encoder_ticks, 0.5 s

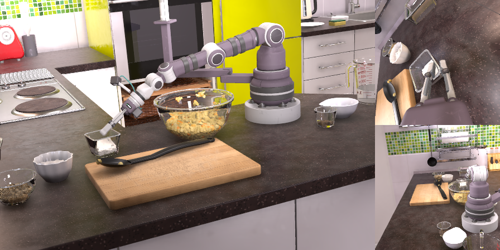R joints 45 94 -17 18 -10 12 -139, 365 -377 54, 59 -56 -59, -80 -48 -35, 12. Camera 1561 387 480, -88 -38 -29, -38 92 -7
2564,3123,1853,2252,1929,2182,472,12

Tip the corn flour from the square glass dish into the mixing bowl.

2537,3010,1820,2434,1906,2114,481,0
